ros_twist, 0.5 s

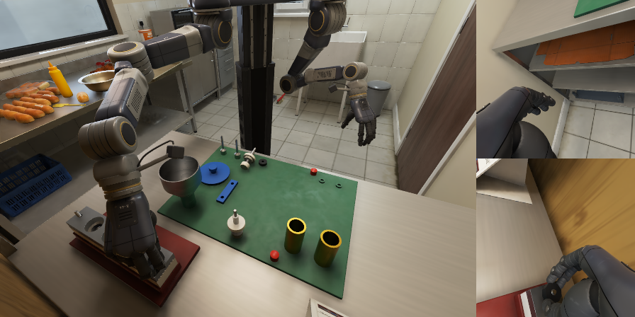R 651 -462 922, 0 0 -100, 100 6 0, 21, tips 15 30 124, 24 65 125, 6 66 126, -10 40 59, -21 40 53. L 302 269 833, -9 0 -100, -100 0 9, 96, tips 15 12 123, 21 -106 124, 4 -106 125, -13 -107 122, -28 -104 102. Base. Camera 898 -341 1321, -76 17 -63, 26 96 -6

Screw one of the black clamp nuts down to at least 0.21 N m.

right_twist: {linear: {x: 0.001, y: 0.001, z: 0.000}, angular: {x: 0.01, y: 0.00, z: -1.23}}
right_gripper: {position: 0.006}
right_thumb: {thumb_x: 0.000, thumb_y: 0.000, thumb_z: 0.000}
right_index: {index_x: 0.000, index_y: 0.000, index_z: 0.000}
right_middle: {middle_x: -0.001, middle_y: -0.002, middle_z: -0.001}
right_ring: {ring_x: -0.002, ring_y: 0.003, ring_z: -0.004}
right_little: {little_x: -0.001, little_y: 0.002, little_z: -0.002}
left_twist: {linear: {x: 0.000, y: 0.000, z: 0.000}, angular: {x: 0.00, y: 0.00, z: 0.00}}
left_gripper: {position: 0.096}
left_thumb: {thumb_x: 0.000, thumb_y: 0.000, thumb_z: 0.000}
left_index: {index_x: 0.000, index_y: 0.000, index_z: 0.000}
left_middle: {middle_x: 0.000, middle_y: 0.000, middle_z: 0.000}
left_ring: {ring_x: 0.000, ring_y: 0.000, ring_z: 0.000}
left_little: {little_x: 0.000, little_y: 0.000, little_z: 0.000}
cmd_vel: {linear: {x: 0.000, y: 0.000}, angular: {z: 0.000}}
